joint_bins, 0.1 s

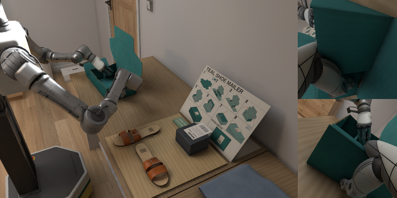R joints 36 45 -39 105 95 -65 -50, 558 -113 24, -1 24 -97, -8 97 24, 6, tips 17 41 131, 24 62 133, 6 64 133, -11 65 130. L joints 15 44 -38 126 31 -49 -42, 583 165 33, 70 5 -71, -7 100 0, 0, tips 17 -42 133, 25 -55 136, 8 -54 135, -11 -52 131. Torso joints 703. Base. Camera 163 -1292 857, 36 73 -57, 89 -45 0

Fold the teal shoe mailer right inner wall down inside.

128 128 128 127 128 128 127 1 128 127 129 128 128 128 128 128 128 128 128 128 128 128 128 128 128 128 128 0 128 128 128 128 128 128 128 128 128 128 128 128 128 128 128 128
